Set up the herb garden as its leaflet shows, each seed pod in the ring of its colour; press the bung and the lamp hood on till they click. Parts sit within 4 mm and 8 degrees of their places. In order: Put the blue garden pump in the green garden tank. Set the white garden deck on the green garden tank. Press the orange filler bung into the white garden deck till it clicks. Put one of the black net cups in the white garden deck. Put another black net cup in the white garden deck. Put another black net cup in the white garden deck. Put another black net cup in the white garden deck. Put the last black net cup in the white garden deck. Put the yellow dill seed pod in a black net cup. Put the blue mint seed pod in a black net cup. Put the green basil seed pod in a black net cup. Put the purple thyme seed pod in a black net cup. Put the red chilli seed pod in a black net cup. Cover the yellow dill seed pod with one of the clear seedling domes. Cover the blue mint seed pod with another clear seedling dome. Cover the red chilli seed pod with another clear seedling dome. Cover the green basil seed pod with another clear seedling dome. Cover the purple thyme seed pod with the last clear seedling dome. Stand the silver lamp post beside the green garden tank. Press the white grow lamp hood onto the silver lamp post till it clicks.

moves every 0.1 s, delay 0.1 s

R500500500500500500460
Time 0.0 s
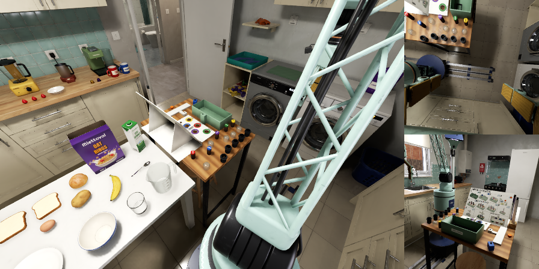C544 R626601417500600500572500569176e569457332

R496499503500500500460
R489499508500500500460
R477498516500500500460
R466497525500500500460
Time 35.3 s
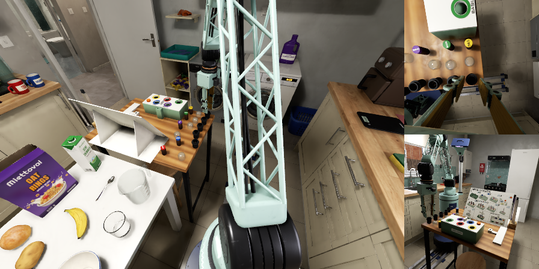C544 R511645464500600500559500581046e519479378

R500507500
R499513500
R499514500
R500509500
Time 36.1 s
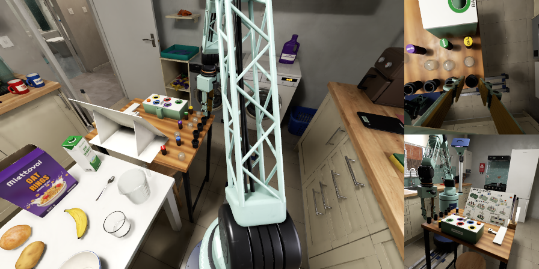C544 R511651464500600500559500581046e518482382

R500500500500500500481
hold
hold
hold
hold
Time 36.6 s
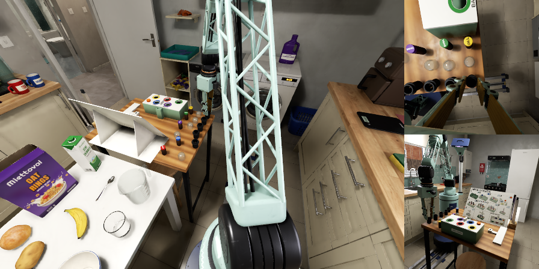C544 R511651464500600500559500581032e518482381

hold
R500499500
R500492500
R499483501
R493471503
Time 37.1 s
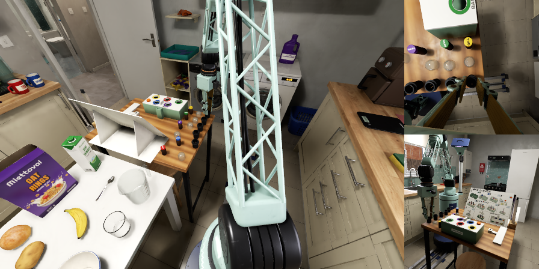C544 R511648464500600500559500581031e518481381

R484464506
R469461511
R455464516
R446471520
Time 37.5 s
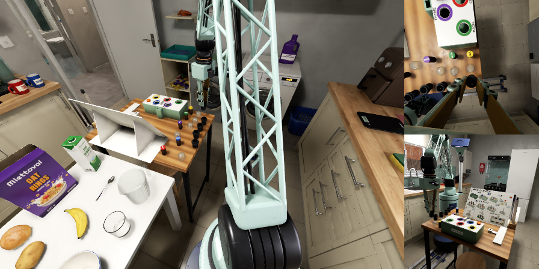C544 R501633467500600500559500581031e515476375

R443477521
R441483522
R439486523
R438489523
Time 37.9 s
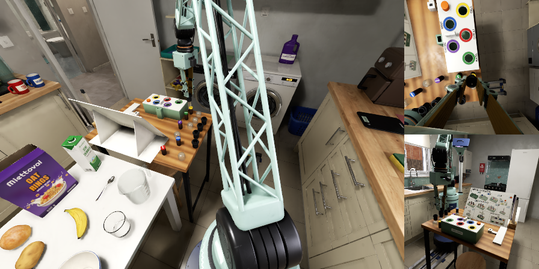C544 R477623476501600499559500581031e503480377

R438492523
R438495523
R438497523
R438500523
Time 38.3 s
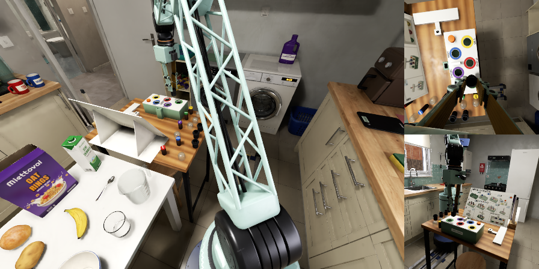C544 R451619486501600499559500581031e490489383

R441504522
R447508520
R455511517
R468516512
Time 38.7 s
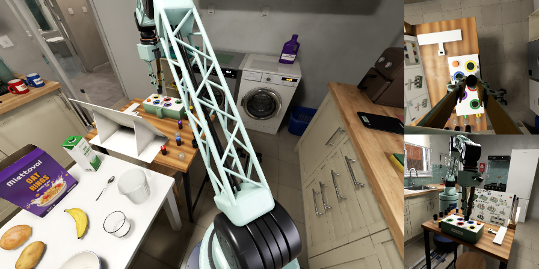C544 R427620495502600498559500581031e475504391

R481520507
R491518504
R497512501
R500505500
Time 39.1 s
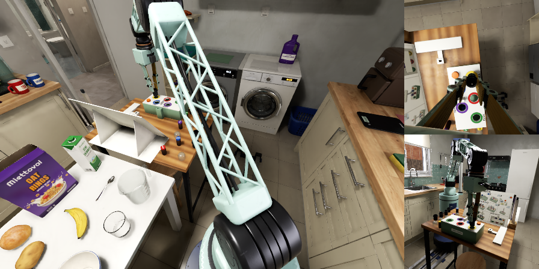C544 R420627498501600499559500581031e470513395

hold
hold
R500502501
R499503501
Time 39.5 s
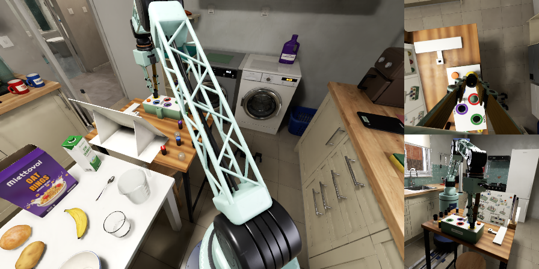C544 R420628498500600500559500581031e470512395

R499504500
R500505500
R500506500
R500507500
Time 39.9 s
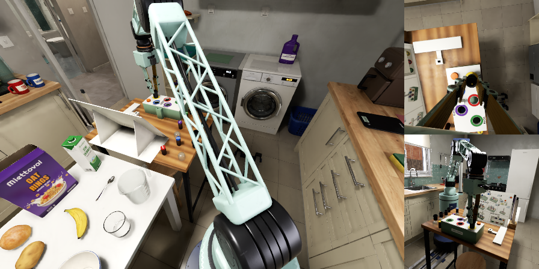C544 R420629498500600500559500581031e469513396

R500509500
R500514500
R500516500
R500515500
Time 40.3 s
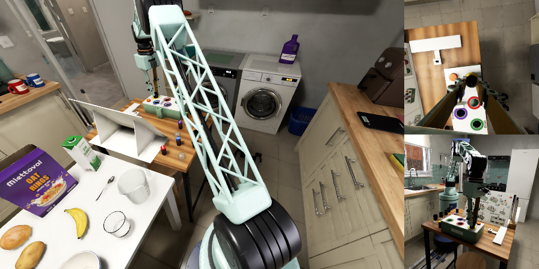C544 R420634498500600500559500581031e469515396

R500511500
R500507500
R500503500
R500501500
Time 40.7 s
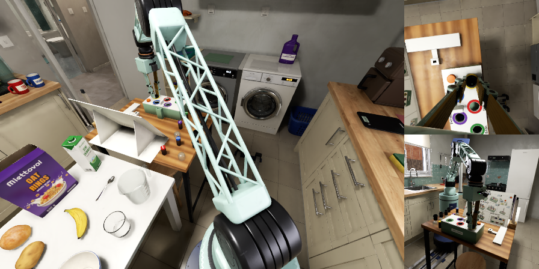C544 R420639498500600500559500581031e469516397

hold
hold
R500500500500500500514
hold
hold
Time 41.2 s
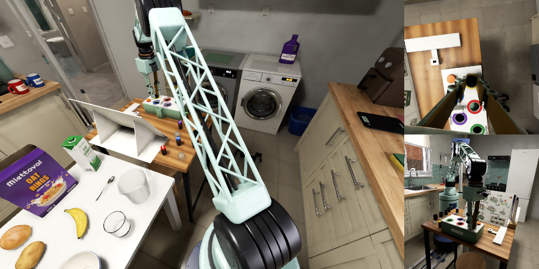C544 R420639498500600500559500581031e469516397

hold
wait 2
R500498500
R501491500
R504482498
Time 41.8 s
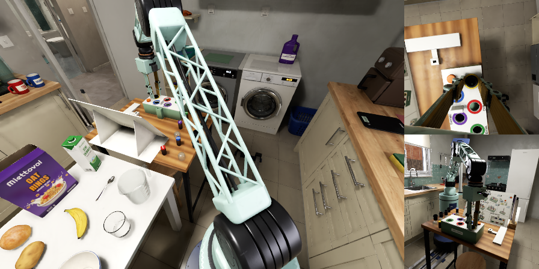C544 R420639498500600500559500581046e469516397

R517474490
R531472481
R547476473
R556485468
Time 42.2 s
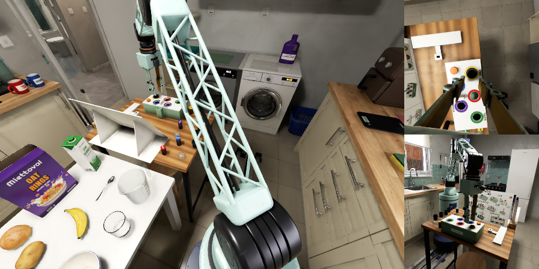C544 R427629494500600500558500581046e474506392

R561493465
R561496464
R562501465
R562505465
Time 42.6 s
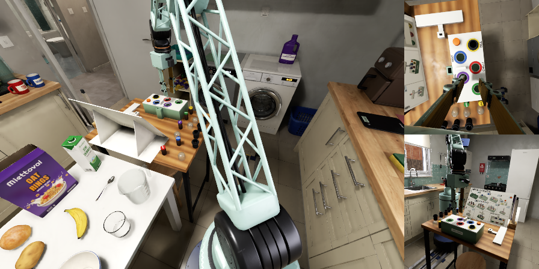C544 R451625479499600502559500581046e489486379

R561508465
R561510465
R560514466
R558517467
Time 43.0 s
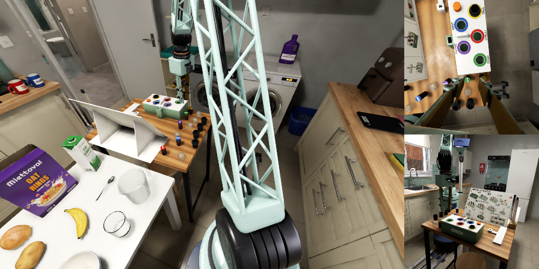C544 R477628464498600502559500581046e503475370

R552520470
R544522475
R531525483
R519526490
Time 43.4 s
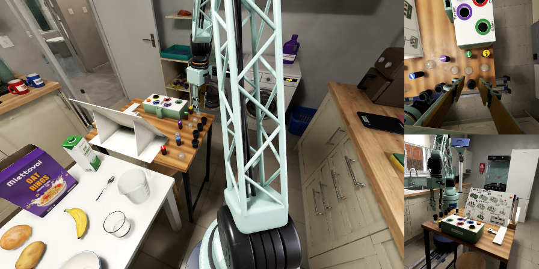C544 R499636451498600501559500581046e514470366

R508520496
R502514498
R500506500
hold
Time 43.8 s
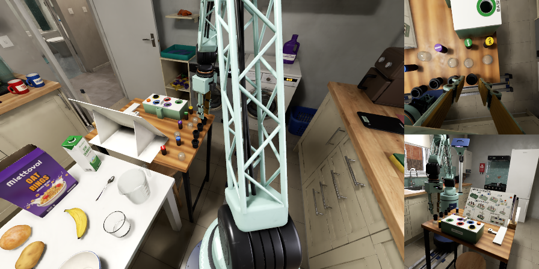C544 R505645448499600500559501581046e516472370

hold
hold
R500507501
R500513501
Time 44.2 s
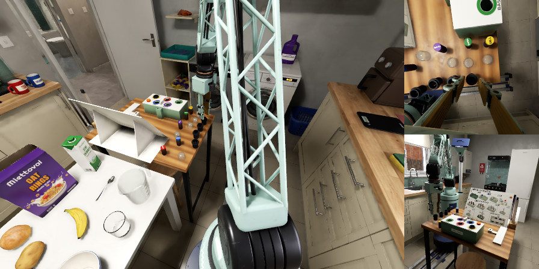C544 R505645448500600500559500581046e515473370

R499514501
R500509499
R500504499
hold
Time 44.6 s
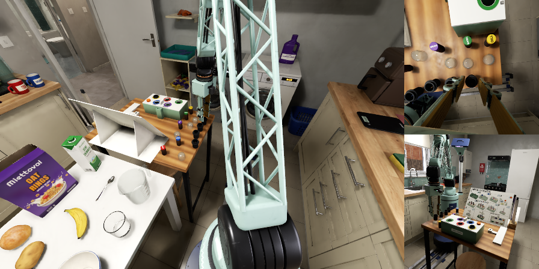C544 R504650448500600499559500581046e515475373

hold
R500500500500500500481
hold
hold
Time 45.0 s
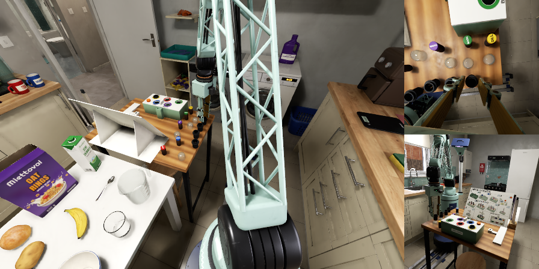C544 R504651448500600500559500581039e515475373

hold
R500499500
R500492500
R499481501
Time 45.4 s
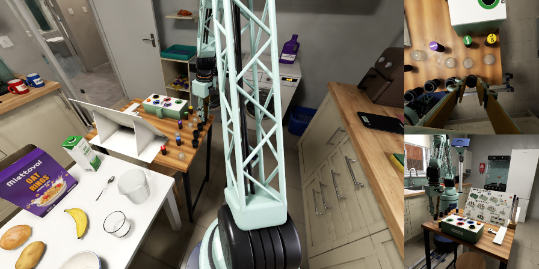C544 R504650448500600500559500581031e515475373

R495467502
R489457504
R475453510
R460456517
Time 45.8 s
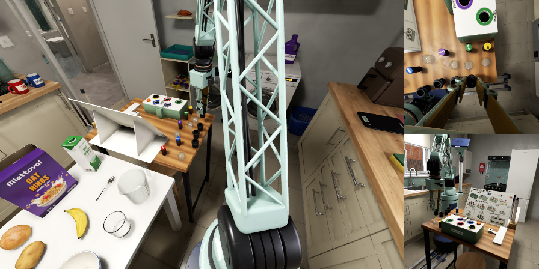C544 R501635449500600501559500581031e515470366

R448464521
R443471523
R440477525
R438482525
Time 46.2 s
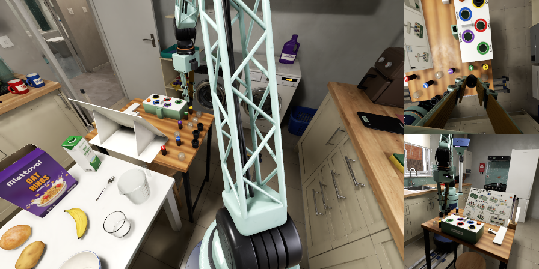C544 R479620458501600499559500581031e506469363

R437487526
R436490526
R436494526
R437498525
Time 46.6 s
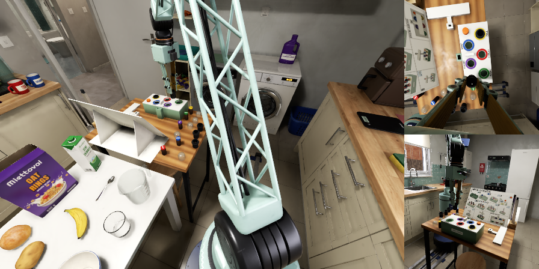C544 R453613469502600499559500581031e492477370

R442503524
R448507521
R460515516
R474522511
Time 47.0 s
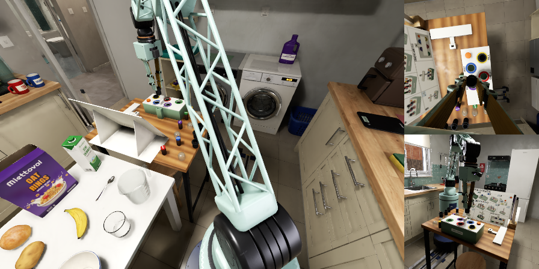C544 R430614479502600498559500581031e478490379

R487528506
R496529502
R500523500
R501514500
